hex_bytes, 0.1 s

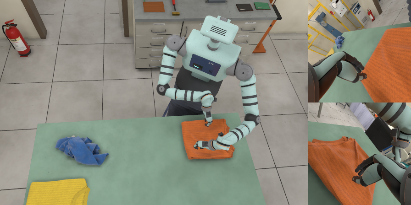R 440 1372 630, 0 100 0, 24 0 -97, 11, tips 12 28 104, 18 51 105, 3 51 106. L 373 1371 451, 0 100 0, 98 0 -19, 10, tips 12 -28 105, 18 -51 105, 4 -51 105. Base. Camera 2289, 5 87 49, 100 -6 0

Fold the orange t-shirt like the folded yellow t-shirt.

800800800800800800DDF800800800800800800800800800800800800800800800E078008008008008008008008008007E58177BC
